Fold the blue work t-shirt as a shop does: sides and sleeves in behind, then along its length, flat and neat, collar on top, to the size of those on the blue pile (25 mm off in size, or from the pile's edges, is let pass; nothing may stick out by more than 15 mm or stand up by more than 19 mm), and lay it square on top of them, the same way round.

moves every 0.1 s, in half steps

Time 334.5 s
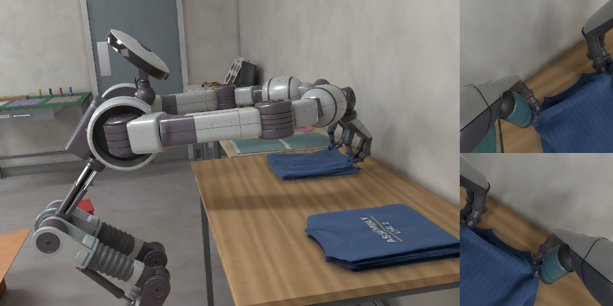C517 R616642673475597496596526513000t520553651i530568656m506570652e531578581 L609642725475597496404474487000t521443651i530429654m506431654e491590766

hold
hold
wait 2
R502502499 L502502499
R502504499 L502506499
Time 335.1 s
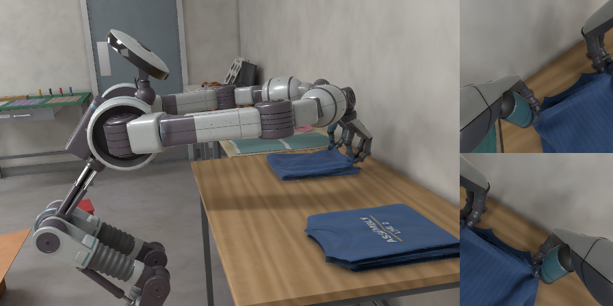C517 R616642673475597496596525513000t520553651i530568656m506570652e532578581 L609642725475597496404475487000t521443651i530429654m506431654e491590766

R503508501 L503510501
R504512500 L504512500
R504516500 L504516500
R503518501 L503518501
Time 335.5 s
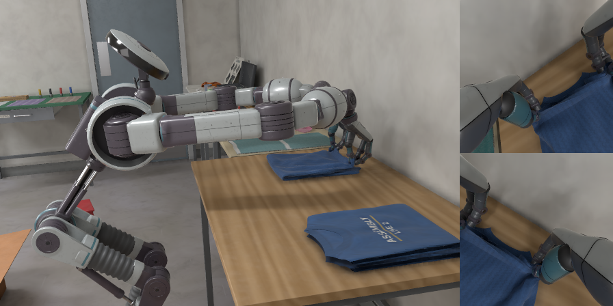C517 R617645673475597496596525513000t520553651i530568656m506570652e532580582 L610644725475597496404474487000t521443651i530429654m506431654e492591765

R503518501e502504504 L501518502
R501514502 L501514502501500497500
R500510500501500497500 L501512502
R499508498 L500506500
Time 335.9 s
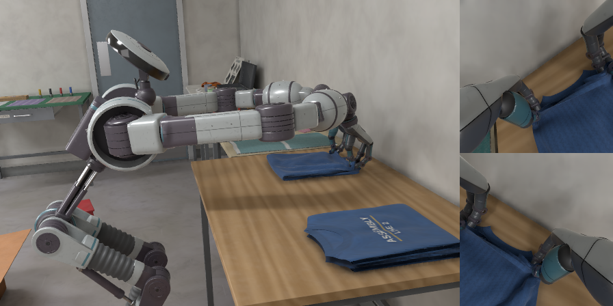C517 R617648673476597497596525513000t520553651i530568656m506570652e532581582 L611648725476597497404475487000t521443651i530429654m506431654e491593766

hold
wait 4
Rt506529486 Lt505472486i499520491m500510495
Rt504516493i499485493m500501500 Lt503486493i499511495m500502497
Rt502491500i499506498m500511502 Lt501512500i499494499m499489500
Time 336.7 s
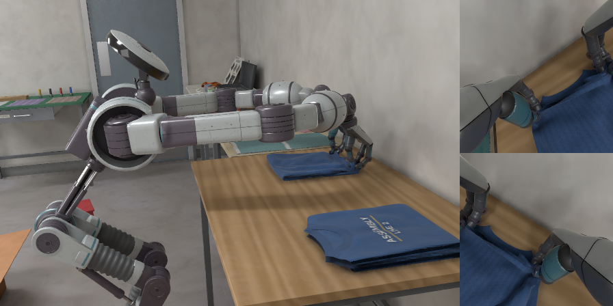C517 R617648673476597497596524513000t519553651i530568656m506570652e532581581 L610648725476597497404476487000t521442651i531429654m506431654e491593766

Rt502476502i499521500m500517502 Lt501527502i499484501m500481501
Rt502472502i499521499m500517502 Lt501532502i499482501m500481501
Rt501478502m500510501 Lm500488501
Rt500492500i500504499m500503500 Lt500510500i500495500m500496500
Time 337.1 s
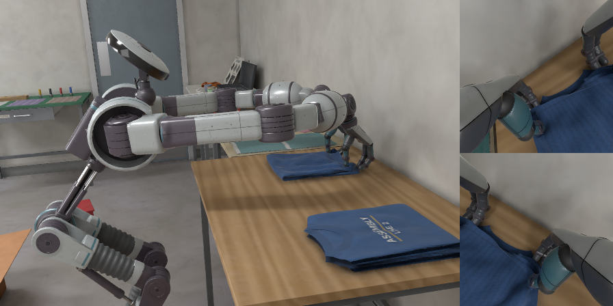C517 R617648673476597497596524513040t521528653i529589654m506589654e532581581 L610648725476597497404476487039t522471653i530412654m506412654e491593766

Rt500499500 Lt500501500
L502500499i500501500m500501500
R501500502
hold
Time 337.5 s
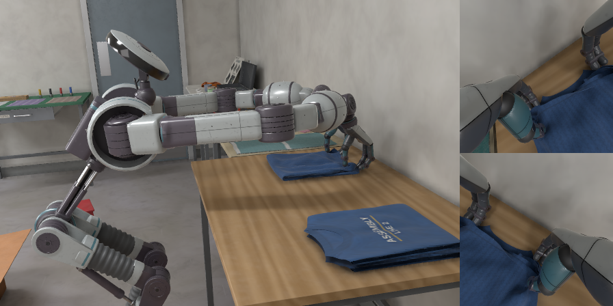C517 R617648673476597497596524513041t521527653i529589654m506589654e532581581 L611648725476597497404476487041t522473653i530411654m506412654e491593765

hold
R500498500 L501498502
R502498499
hold
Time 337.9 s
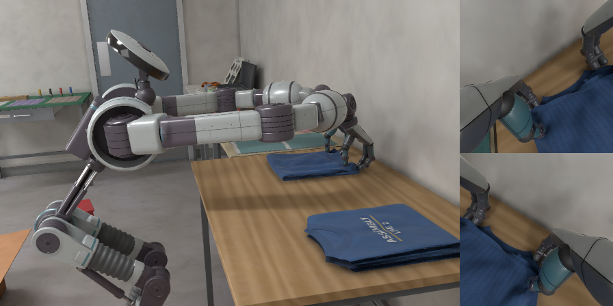C517 R618648673476597497596524513041t521527653i529589654m506589654e532581582 L611648725476597497404476487041t522473653i530411654m506412654e491593765

hold
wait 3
R500498500 L502498499
hold
hold
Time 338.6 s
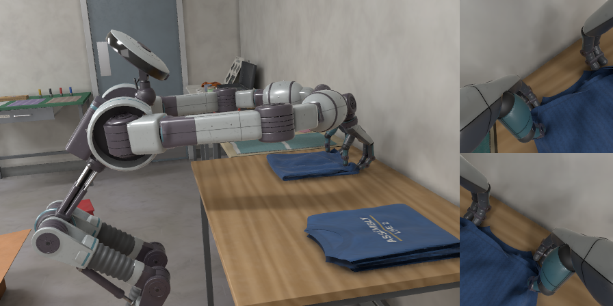C517 R618648673476597497596524513041t521527653i529589654m506589654e532581582 L611648725476597497404476487041t522473653i530411654m506412654e492593765

hold
R503500501 L501500502
hold
R500500500
hold
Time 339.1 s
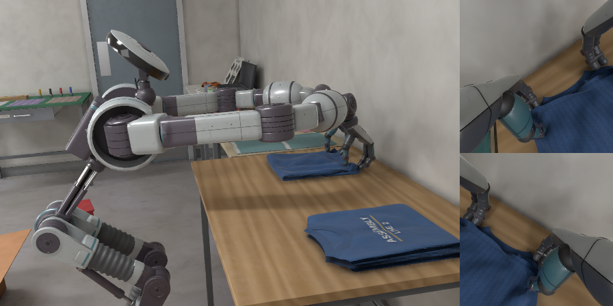C517 R618648673476597497596524513041t521527653i529589654m506589654e532581582 L611648725476597497404476487041t522473653i530411654m506412654e492593765

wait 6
Ri500501500 Lt500501500
R503500501499500498500t500504500i500498500m500497500 L500500500499500498500t500497500i500503500m500503500
Ri500496500m500496500 L503500501500500496500i500502500m500501500
R505500502500502496500 L503502503500500496500t501485497i500509498m500505498
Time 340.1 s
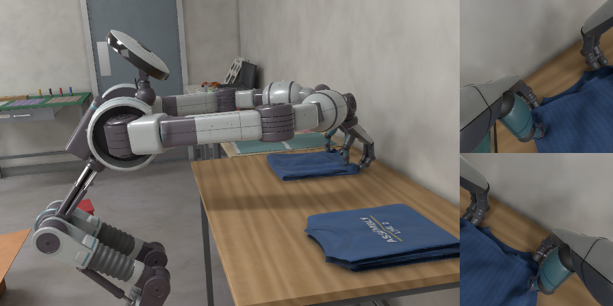C517 R618648673477597497596524513037t522530653i529587654m506586654e532581582 L611648725477597497404477487037t522471653i530413654m506414654e491593766

R505502502501502493500t500505499i500498500m500499500 L505502502500500496500t500499500i500502500m500502500
R504504500501500493500t501517496i500491498m500495499 L505502502501500493500t500498500i500502500
R504504500501500493500t500499500i500501500m500501500 L504502500500500491500t500493499i500505499m500503500
R504502500501500493500t500506499i500496499m500497499 L501504502500498491500t501483496i500511497m500506498
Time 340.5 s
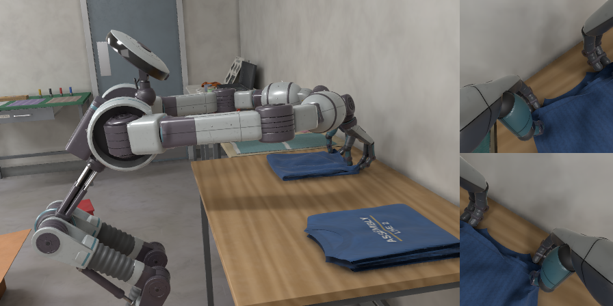C517 R620648674482598498598518512021t522541651i529581653m506583654e532581581 L613648726482598498403482487028t522465652i530418654m506416654e490594767

R503504501501500493500t501509498i500493499m500495499 L499504503501498493500t501487497i500508498
R500508500501500493500t501509498i500493499m500496499 L499508503501500493500t500497500i500503500m500503500
R499510498501500493500t500502500i500498500m500498500 L500510500501500493500t499505502i500498502
R500508500m500499501 L499510498t499507502i500497501
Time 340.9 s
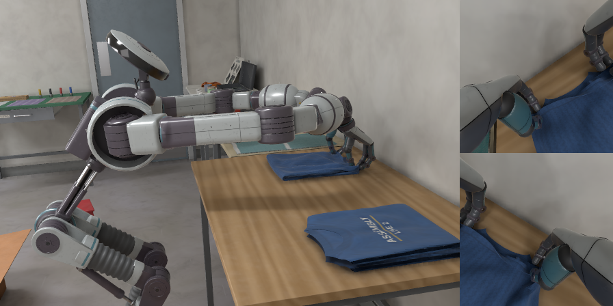C517 R620650674487599498598513513012t523546650i529576653m506579653e531582578 L613650726487599498402487486012t522455651i530425653m506421653e488595770

R500506500500500496500t499494502i500503501m500500501 L498508501501500497500i500498501
R500504500t499495502 Lm500501501
Ri500501501 Lt500503501i500499501
Rt500497501 Lt500503501
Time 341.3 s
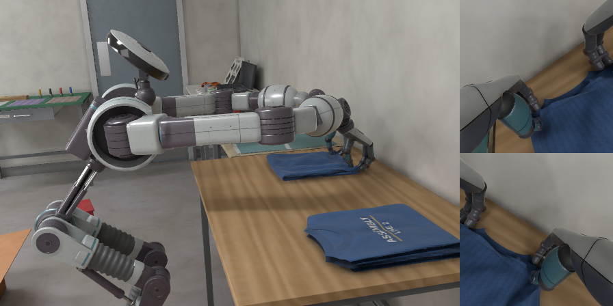C517 R620651674489599498599511513019t521540652i529579654m506579654e531582578 L613650726489599499402489486017t522459652i530422654m506422654e488596771

hold
Rm500499500
Lt500502501
hold
Ri500501500
Rt500499500
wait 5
Rt500499500m500501500e498490501 L500500500
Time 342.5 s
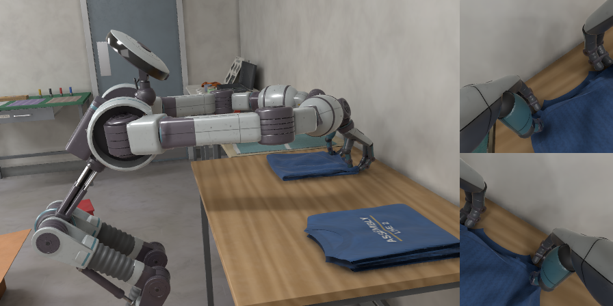C517 R620651674489599499599511513021t522538653i529580654m506578654e531582578 L613650726489599499402488486020t522462653i530422654m506422654e488596771

R498500501501500502500t500497501i500501501m500502501 L500498500t500502500i500498500m500498500
R498498501t500494501i500504501m500505501 L497498499498500501500t500505500i500495500m500495500
R497500499t500493500i500505500m500506500 L497500499t500507500i500493500m500493500
Rt500494500m500505500 Lt500507500m500494500
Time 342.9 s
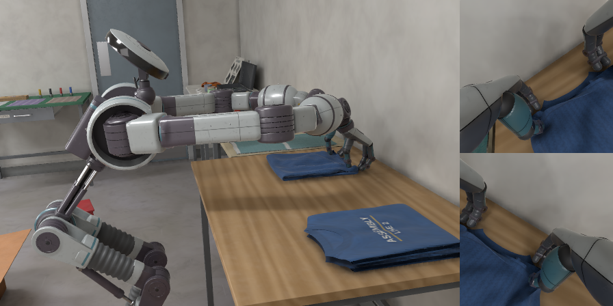C517 R620650674488599499598512513031t521533653i529584655m506584654e531581578 L612650726488599498402488486030t521467653i530416654m506417654e487595771

R500500500t500495500m500503500 Lt500506500
R500502500t500497500 L500502500
Rt500499500
R500502500 Lt500500501
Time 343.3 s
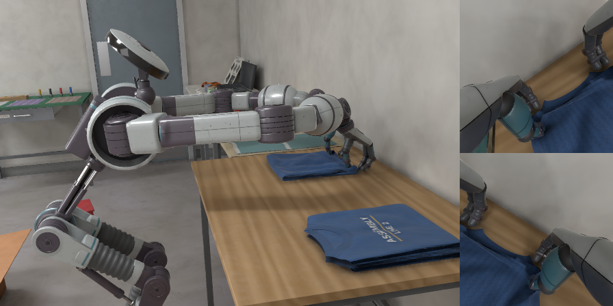C517 R620650674488599499598512513035t521530653i529585654m506585654e531581578 L612650726488599498402488486036t521471653i530415654m506414654e487595771

hold
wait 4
R500502500t500500501 L500502500
L500504500t500500499
R500504500
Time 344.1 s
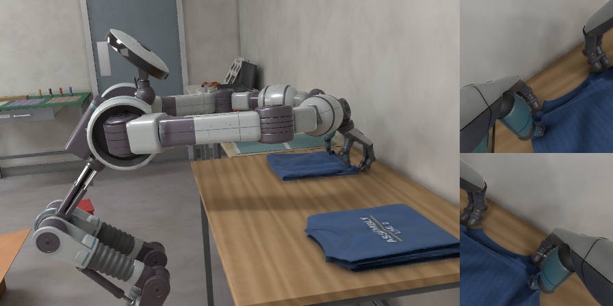C517 R620651674488599499598512513035t521531654i529585654m506585654e531581578 L612651726488599498402488486035t521470654i530415654m506414654e487595771

R500504500 L500504500
R500504500t500499500 L500504500
R500504500 L500504500
L500504500
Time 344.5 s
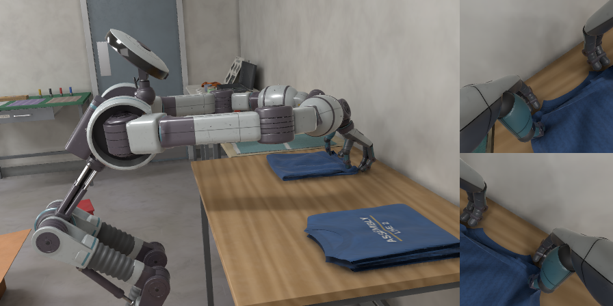C517 R620651674488599499598512513034t521531654i529585654m506585654e531581578 L612651726488599498402488486035t521470653i530415654m506414654e487596771

hold
Lt500499501
Li500499501
Rt500498499
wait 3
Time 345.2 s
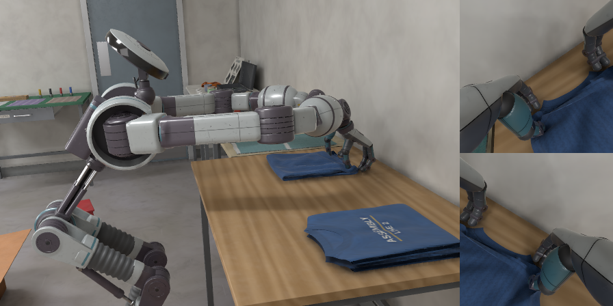C517 R620651674488599499598512513035t521530653i529585654m506585654e531582578 L612651726488599498402488486034t521469654i530415655m506414654e487596771

hold
Rt500499501 Lt500501500
Li501499500
R503502501
Li501498500
Lt500500499
R500502500 Li500498500
Rt500502500i500499500m500498500 Lt500497500i499502500m500502500
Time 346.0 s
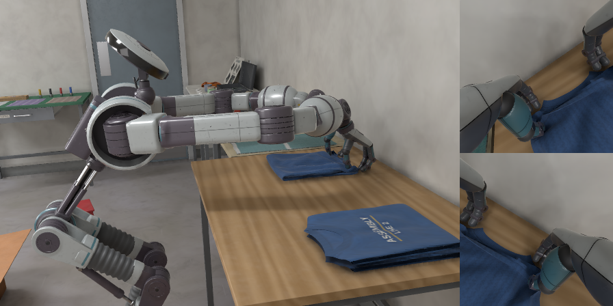C517 R620651674488599499598512513035t521530653i529585654m506585654e531582578 L612651726488599498402488486035t521470653i530414655m506414654e487596771

R500504500499500498500t500505500i500496500m500495500 L502506499501500497500t500496500i499505500m500505500
R502504499t500505500 L503506501
R504504500t500505500i500496500m500495500 L503506503t500495500i500505500m500505500
R507504501t500505500i500496500m500495500 L505506502501500502500i500505500m500505500
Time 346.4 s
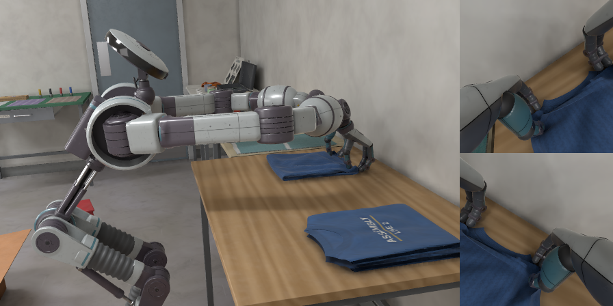C517 R620652674489599499599511513027t521534653i529581654m506580655e531582578 L613651726489599498402489486027t521467653i530420655m506420654e487596771

R507504501499500503500t500505500i500496500m500495500 L507506501500500504500t500496500i500505500m500505500
R509504500500500504500t500506500i500496500m500495500 L509506500500500504500t500495500i500505500m500505500
R509506500500500504500t500506500i500496500m500495500 L509506500500500504500t500494500i500505500m500505500
R507504501500500504500t500506499i500496500m500495500 L507506501500500504500t500494500i500505500m500505500
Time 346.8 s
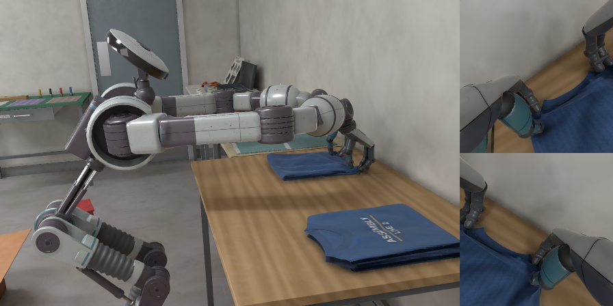C517 R621652674486599498598515512017t521537654i529576654m506574655e532582580 L614651726485599498402485486018t521464654i530426655m506426655e489595768

R507504501500500504500t500507499i500496500m500495500 L507506501500500504500t501493500i500506500m500505500
R507504501498500505500t500507499i500495500m500495500 L507506501498500505500t500492499i500506500m500505500
R509504500499500507500i500495500m500495500 L507506501499500507500t500497499i500506500m500505500
R507504501t500505500i500495500m500495500 L507506501i500507500m500505500
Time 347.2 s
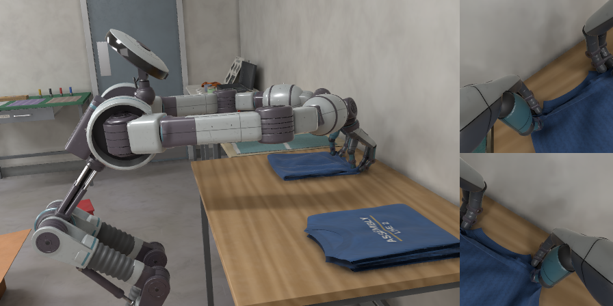C517 R622652674481598498597519512006t521543653i529571655m506568655e532583583 L615651726481598497403481487008t521461654i530432655m506432655e491595765

R506504499500500504500t500505500i500495500m500494500 L507506501500500504500i500507499m500505499
R504502500t500506500i500495500m500494500 Li500506499m500505500
Rt500507500i500494500 L503504501m500505500
Ri500494499m500496499 Lt501489498i500507498m500502499
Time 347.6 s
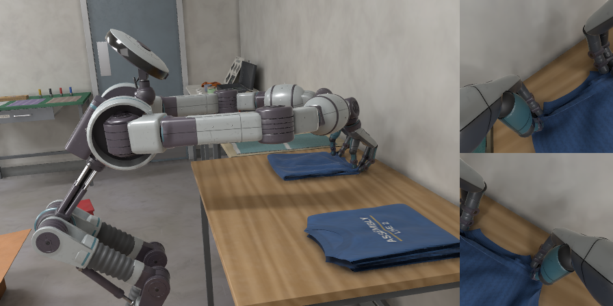C517 R623652674479598498597521512000t521545655i529566655m506563656e532583585 L615651727479598497403479487004t521462654i530438655m506438655e493595763

R502502499t500506498 L502502499t503474492i499516493m501506496
Rt502521493i500488495m501492496 Lt504463486i498523489m501509494
Rt504533486i499481491m501488493 Lt505463484i498524488m501510494
Rt505540482i499477489m501485492
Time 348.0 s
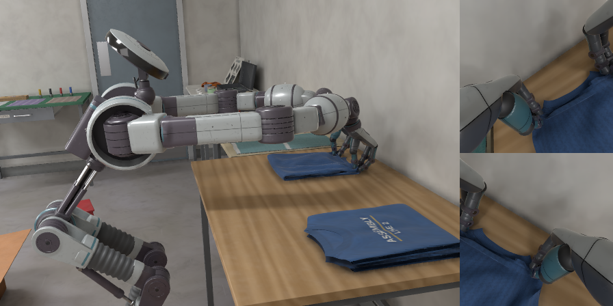C517 R623651674479598498597521512000t522549654i532560653m506562655e532583585 L615651727479598497403479487000t522457653i531439654m507440653e493595763

Lt504464485
Ri496480490 Lm500509496
Rm504489494
Lt504464485
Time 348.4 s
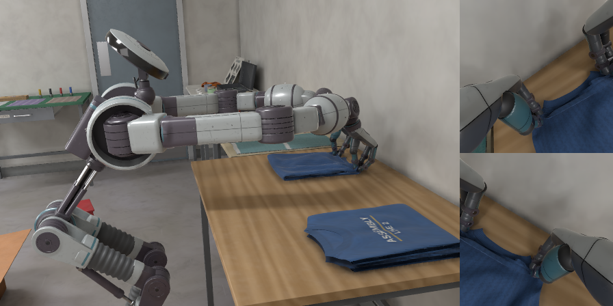C517 R623651674480598498597521512000t521549654i531560654m506561655e532583585 L615651727480598497403479487000t522456653i531438655m506441653e493595763

Rm503488493 Lt504463484m501509495
Lm501509495
hold
hold
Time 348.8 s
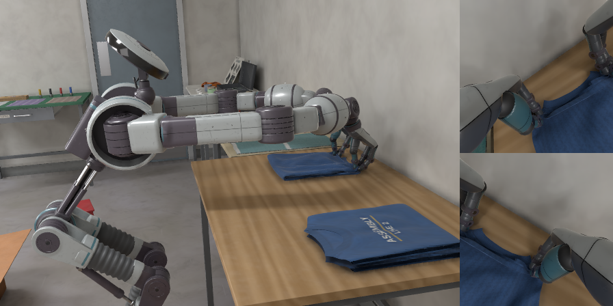C517 R623651674480598498597521512000t523549654i531560654m511562656e532583585 L616651727479598497403479487000t522456653i531438655m505441653e493595763

hold
Lm502509495
hold
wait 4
R500500500 L500500500
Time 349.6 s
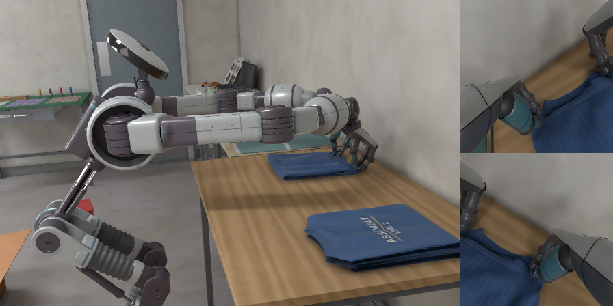C517 R623652674480598498597521512000t523549654i531561654m511562656e532583585 L616651727479598497403479487000t522456653i531438655m507441653e493595763

R498496501 L500496500
R497492499499500498500 L497492499501500497500
R497488499500500496500 L497488499
R497484499 L496484500500500496500
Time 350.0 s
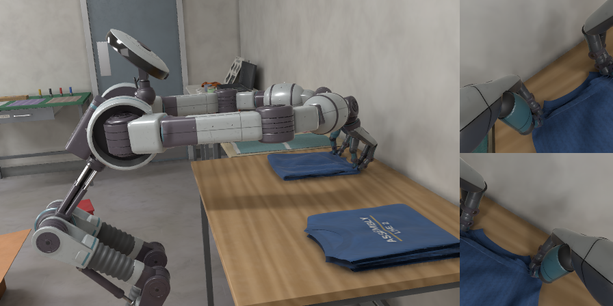C517 R623650674481598497597519512000t523549654i531561654m511562656e532582584 L615650726480598497403480487000t522456653i531438655m507441653e492594764

R496484500501500497500 L496484500
R496486500 L498488501
R498490501499500498500 L500490500
L500494500501500497500
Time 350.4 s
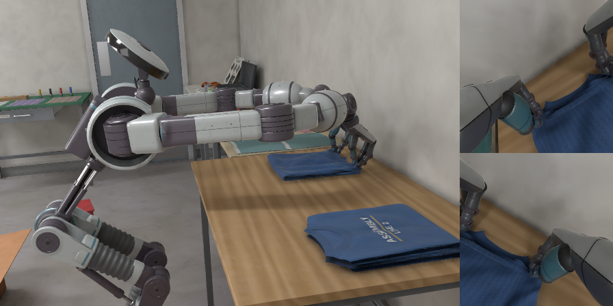C517 R622647674483598498598518512000t523549654i531561654m511562656e532581582 L615647726482598497403482487000t522456653i531438655m507441653e491593765

hold
R500500500 L498500501500500500500
L499500498
hold
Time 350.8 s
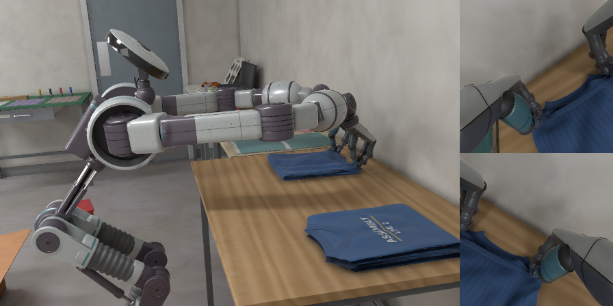C517 R622647674483598497598517512000t523549654i531561654m511562656e532581582 L614647727483598498402483486000t522456653i531438655m507441653e491593766

hold
hold
R496500500 L497502499
R491502500 L493502499
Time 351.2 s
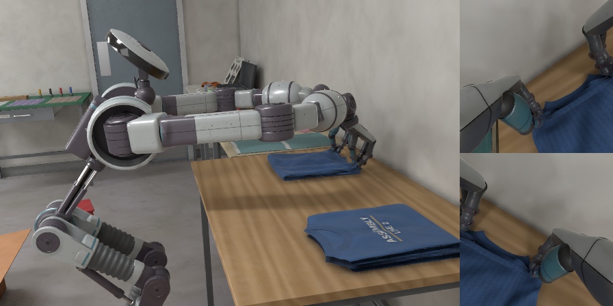C517 R621647674483598497598517512000t523549654i531561654m511562656e532581582 L614647726483598498402483487000t522456653i531438655m507441653e491593766

R486502498501500497500 L487504499499500498500
R481502497e497494479 L483502497
R477502497e498492481 L479504498501498497500
R475504498501500497500e496492480 L479504496e486496522
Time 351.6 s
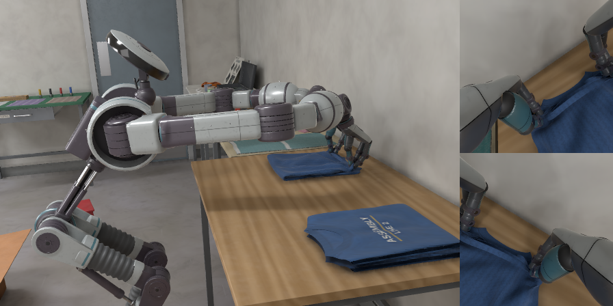C517 R617648673484599498598516512000t523549654i531561654m511562656e531580578 L610648726485599498402484486000t522456653i531438655m507441653e488594770

R477504497 L479504498501500497500
R481502497 L483502497
R484502498500500500500 L486506498
R489502500 L491504500
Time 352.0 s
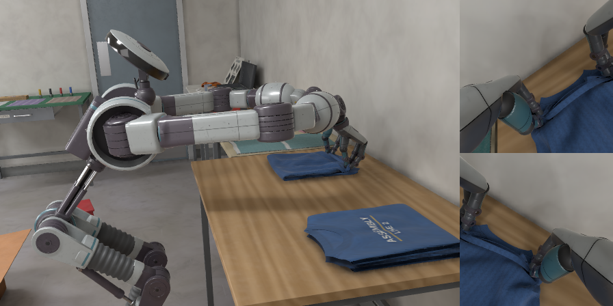C517 R613648673486599498598514512000t523549654i531561654m511562656e531579574 L607648725486599498402486486000t522456653i531438655m507441653e486593773

L496502500
hold
hold
L500500500499500498500
hold
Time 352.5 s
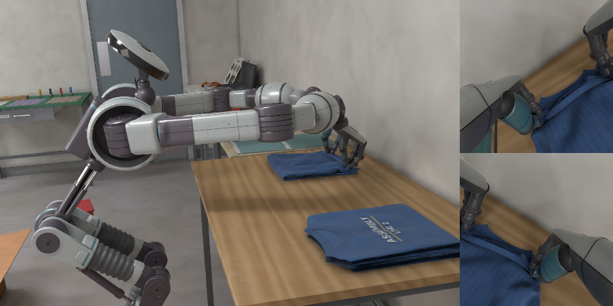C517 R613648673486599498598514512000t523549654i531561654m511562656e531579574 L607648725486599498402486486000t522456653i531438655m507441653e485593774

hold
hold
R500502500499500498500
Rt502528487i497486493m496492494 Lt503472489i498517492m499503497
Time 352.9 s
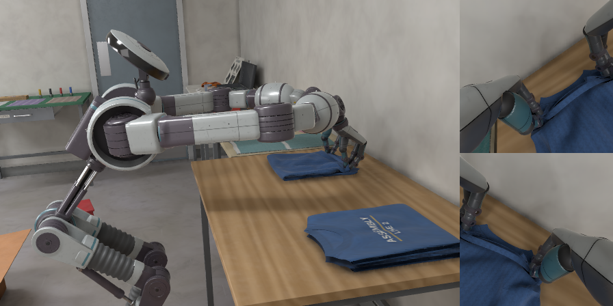C517 R613648673486599498598514512000t523549654i531561654m511562656e531579574 L607648725486599498402486486000t522456653i531438655m507441653e485593774

R503500501t499503497i500507500m496506498 Lt501493497i499496500m498487501
Rt499484500i501520501m497519500 L503500501t500512500i499478500m499479501
R503500501502500499500t500478500i501522501m498526501 L503500501501500497500t500517501i499476501m500474502
R503500501501500497500t500475501i500522500m498522500 L502500499t500520501i499477499m500481500
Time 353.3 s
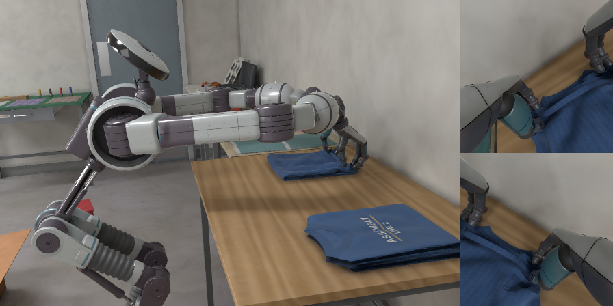C517 R614648673487599499598513512027t522535653i530580655m506583655e531579574 L607648725487599498402487486028t522467653i530418655m506418654e485594774

Rt500488500i499512500m499510499 Lt500510500i500489499m500489500
R503500501t500497500i500505500 L502498499t500503500i500497499m500497500
Rm500499500 L503498501499500498500t500499500
R503500501
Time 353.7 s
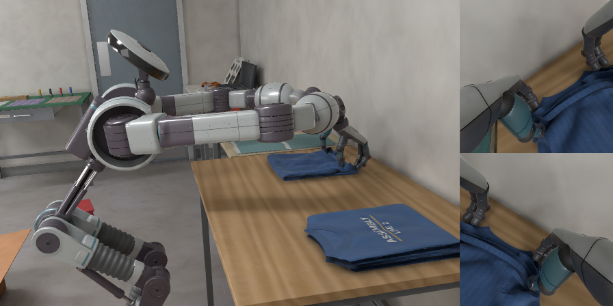C517 R614648673488599498598513512040t522528653i530588655m506588654e531579574 L608648725488599498402488486040t522472653i530412654m506412654e485594774

R503500501501500497500
R503500501 L502500499502500499500
hold
R503500501 L502500499499500498500
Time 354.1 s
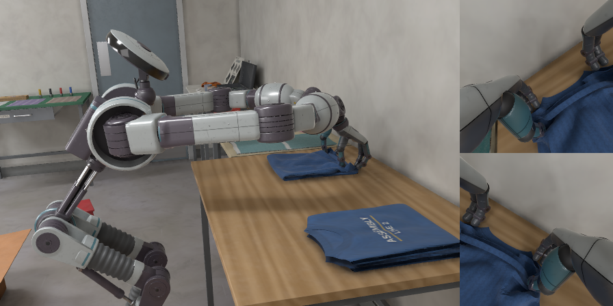C517 R615648673489599499599511512040t522528653i530588655m506588654e531579574 L608648725489599499402489486039t522472653i530412654m506412654e485594774

R503500501499500498500 L501500502499500498500
R503500501 L501500502
hold
hold
hold
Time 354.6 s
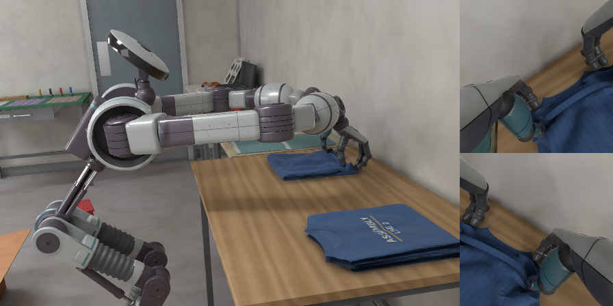C517 R615648674490599498599511512040t522528653i530588655m506588654e531579574 L608648725489599498402489486039t522472653i530412654m506412654e485594774

hold
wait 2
R498502501 L497502499
R497506499 L495504498501500497500
R496508500501500497500 L496506500
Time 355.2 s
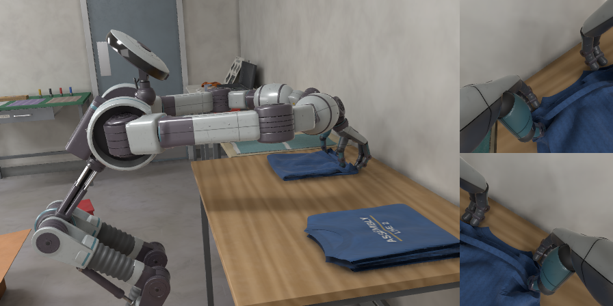C517 R615649673490599499599510512040t522528653i530588655m506588654e531580574 L608648725490600499401490486039t522472653i530412654m506412654e484594775

R496506500 L496506500501500497500
R495506498 L495506498
R497506497499500498500 L495508498499500498500
R497508499t499500500 L497508499499500498500
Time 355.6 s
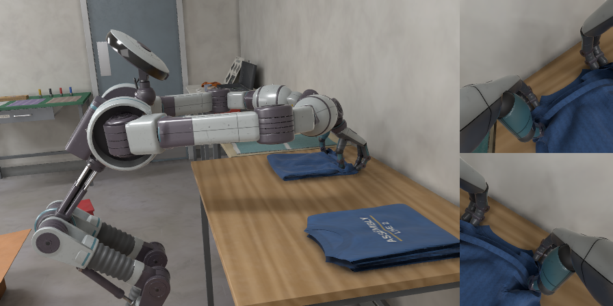C517 R614650673492600499599508513040t522528653i530588655m506588654e530580573 L607650725492600499401492486039t522471653i530412654m506412654e483595776

R498508501 L498508501
R500508500 L500506500t499501500
R500508500 L500508500
R500510500 L500508500
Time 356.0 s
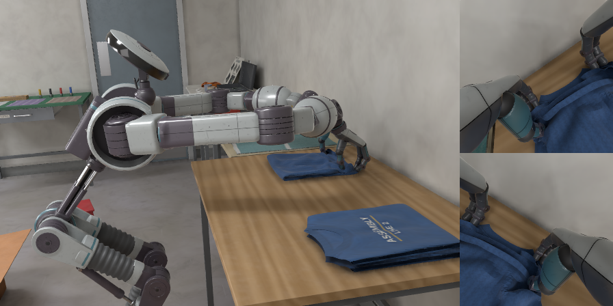C517 R614651673491600499599509512039t521529653i530588655m506588654e530581573 L607651725492600499401492486039t521471653i530412654m506412654e483595776

R500510500 L501508502
Rt501499501 L501508502
hold
Lt500501501
Rt501498500
hold
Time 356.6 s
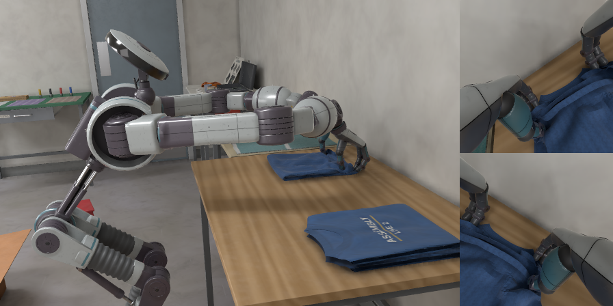C517 R614651673491600499599509512039t521529653i530588655m506588654e530581573 L607651725492600499401492486039t521471654i530412654m506412654e483596776

R503508501500500500500
R503508501501500502500 L500506500501500502500i501501501
L501506502499500503500
R500506500499500503500 L503506501499500503500
